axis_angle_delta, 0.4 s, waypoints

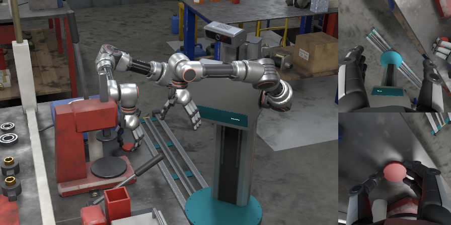R 568 -256 20, 10 1 -100, -7 100 0, 50, tips 0 -33 145, 23 26 146, 0 34 147, -23 26 146. L 558 -25 184, 0 0 -100, 0 -100 0, 126, tips 0 76 145, 23 -74 147, 0 -74 147, -23 -74 147. Base. Camera 2053 643 1074, -80 -38 -46, -43 90 0

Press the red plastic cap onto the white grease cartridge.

right position: 0.0 0.0 0.1; rotation: -0.80 -0.53 0.30 0.1; gripper: 3.4; thumb: 0.0 3.2 -1.2; index: 0.0 -1.2 -0.3; middle: 0.0 -2.2 -0.5; ring: 0.0 -1.7 -0.5
left position: 0.0 0.0 0.2
base: 0.0 0.0 0.0
